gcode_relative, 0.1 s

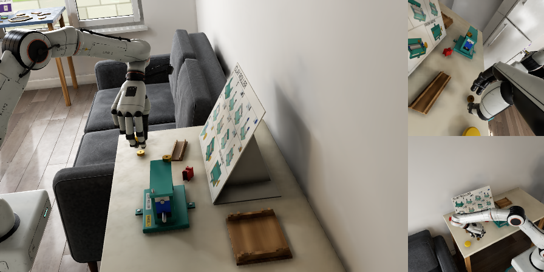R 481 331 57, -1 -3 -100, -28 -96 3, 34, tips 21 39 176, 34 94 178, 9 94 177, -14 57 94, -30 55 84. Base. Camera 597 -1030 730, 6 89 -45, 99 -11 -8

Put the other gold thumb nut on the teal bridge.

G91 G1 X-0.6 Y1.6 Z-0.7 A0.0 B-0.1 C0.2 S33.6
